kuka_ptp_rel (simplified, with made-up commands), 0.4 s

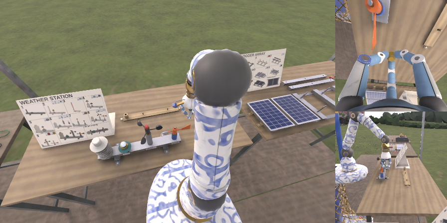R joints -7 14 -23 118 7 49 0, 430 -92 179, 0 -1 -100, 94 -34 1, 14, tips 0 -14 147, 13 8 146, -13 8 147. Torso joints 587. Base. Head -14 50. Camera 14 132 756, 62 -16 -77, -25 -97 0

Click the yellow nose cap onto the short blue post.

PTP_REL {A1 -8.42, A2 -8.66, A3 4.23, A4 9.14, A5 -4.95, A6 -1.47, A7 9.09}
GRIP(0.6)
SET_middle({middle_x -0.3, middle_y -1.0, middle_z -0.4})
